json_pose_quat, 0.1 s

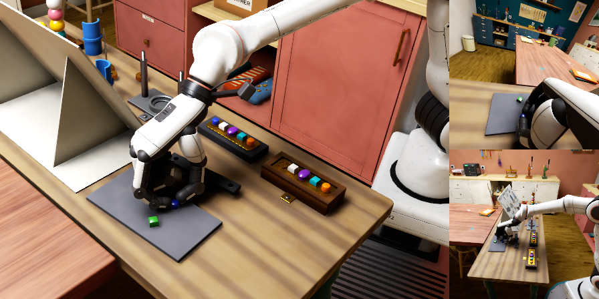R 546 -410 801, 21 26 -94, 77 -63 0, 0, tips 25 50 155, 26 80 157, 9 61 98, -14 57 88, -30 57 79. Camera 1126 -75 1448, -73 -31 -61, -43 90 6
{"arm": {"position": [0.546, -0.410, 0.801], "rotation": [0.075, -0.890, -0.422, -0.153], "gripper": 0.000, "thumb": [0.025, 0.050, 0.155], "index": [0.026, 0.080, 0.157], "middle": [0.009, 0.061, 0.098], "ring": [-0.014, 0.057, 0.088], "little": [-0.030, 0.057, 0.079]}}

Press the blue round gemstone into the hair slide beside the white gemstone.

{"arm": {"position": [0.546, -0.410, 0.803], "thumb": [0.025, 0.056, 0.152], "index": [0.027, 0.075, 0.154], "middle": [0.009, 0.061, 0.094], "ring": [-0.014, 0.058, 0.084], "little": [-0.029, 0.058, 0.076]}}
